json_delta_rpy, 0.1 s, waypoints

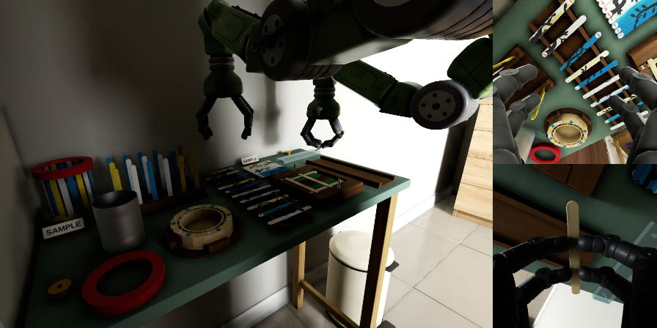R 500 -153 66, 0 0 -100, 88 47 0, 6, tips 18 -11 130, 18 11 131, -18 11 130, -18 -11 130. L 550 147 148, 1 0 -100, -62 -79 0, 87, tips 18 55 147, 18 -48 147, -18 -48 147, -18 48 147. Base. Camera -18 440 280, 81 -50 -33, -54 -84 -4

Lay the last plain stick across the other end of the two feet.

{"right": {"position": {"x": -38.9, "y": 32.4, "z": 0.3}, "rotation": {"roll": 0.0, "pitch": 0.4, "yaw": 24.7}, "grip": 0.01, "thumb": {"thumb_x": 0.0, "thumb_y": 2.1, "thumb_z": -1.2}, "index": {"index_x": 0.0, "index_y": -4.3, "index_z": -2.3}, "middle": {"middle_x": 0.0, "middle_y": -4.2, "middle_z": -2.5}, "ring": {"ring_x": 0.0, "ring_y": 4.8, "ring_z": -2.4}}, "left": {"position": {"x": -21.6, "y": -2.8, "z": -0.9}, "rotation": {"roll": -0.1, "pitch": 0.3, "yaw": -32.7}, "grip": 0.49, "thumb": {"thumb_x": 0.0, "thumb_y": -11.7, "thumb_z": -1.9}, "index": {"index_x": 0.0, "index_y": 16.2, "index_z": -14.9}, "middle": {"middle_x": 0.0, "middle_y": 16.2, "middle_z": -14.8}, "ring": {"ring_x": 0.0, "ring_y": -16.2, "ring_z": -14.8}}}
